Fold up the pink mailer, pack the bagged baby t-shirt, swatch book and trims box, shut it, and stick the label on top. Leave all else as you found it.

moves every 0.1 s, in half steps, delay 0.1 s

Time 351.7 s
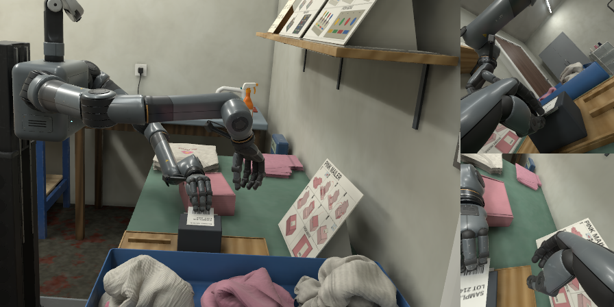C515 R518610578494599492557511581025t517526623i525568625m506568625r486568621e421561559 L486636587519571432482571568001t517463623i524447624m506444625r487446622e427598708

L501480493
L502468490i500503500m500504498
L501458488r500501500
L499456489t500496499i500503499m500501499
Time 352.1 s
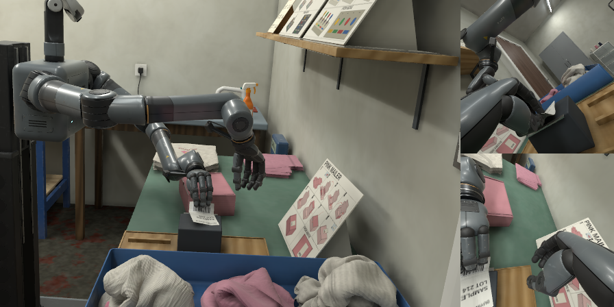C515 R518610578494599492557511581025t517526623i525568625m506568625r486568621e421561559 L487631586519571432481570569000t517460622i524448624m506448624r487450620e428596708

L500452491t500499500i500502499m500499500
L499446494
L499438498
L503430501500498500500t500499500i500501500
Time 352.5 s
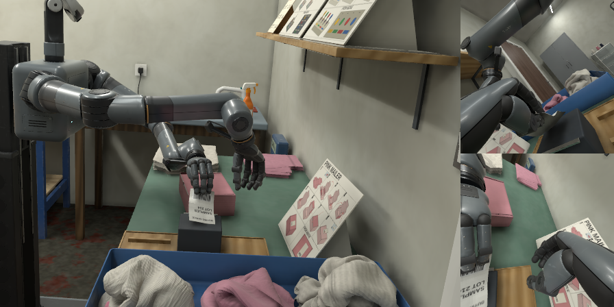C515 R518610578494599492557511581025t517526623i525568625m506568625r486568621e421561559 L487620584519571432481570569000t517460622i524448623m506447624r487449621e431592709

L511432503500492500500t500501500
L520444503501484497500
L522464511503472496500t501500500
L520482526503464496500t501498500m500501500
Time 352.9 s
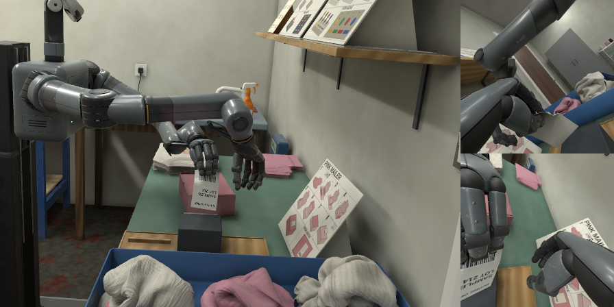C515 R518610578494599492557511581025t517526623i525568625m506568625r486568621e421561559 L489607584524571434477570567000t516461622i524448624m506447624r487449621e432589711

L514494547502460495500t501497499e438596494
L500500561502458495500t500496499i500502499e429592499
L495502568502456495500t500496499m500501500e429580499
L494504566503454496500t501495499i500503499e443560503
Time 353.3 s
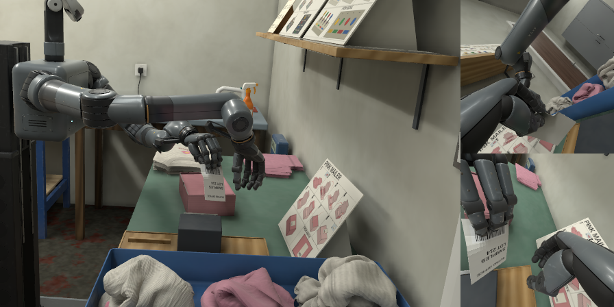C515 R518610578493599492557511581025t517526623i525568625m506568625r486568621e421561559 L492605594543572445460570560000t517461622i524448624m506447624r487449621e420608710

L493506565503454496500t501494498i500504499m500502499e461538512
L493506565502454495500e476524519
L491506564502456495500t501494498i500505498m500503499e489510522
R499500503 L491506564503454496500e500500522
